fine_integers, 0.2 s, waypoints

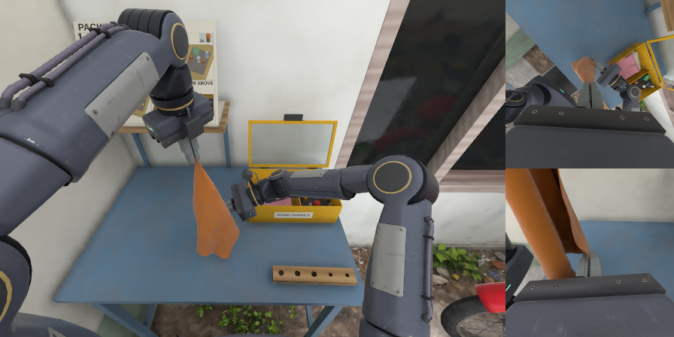R 457 117 160, -23 91 -34, 97 24 0, 2. L 418 130 414, 12 -1 -99, 74 -66 10, 2. Base. Head 0 41. Camera 57 0 696, 75 0 -66, 0 -100 0
45741,11696,16000,-12444,-15897,-8701,195,41830,12976,41369,28034,12595,1659,211,0,0,0,11,7219

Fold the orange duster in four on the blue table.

47002,10453,16869,-13551,-16681,-8021,0,43136,15808,41115,28899,8916,2288,553,0,-18,0,6,7216
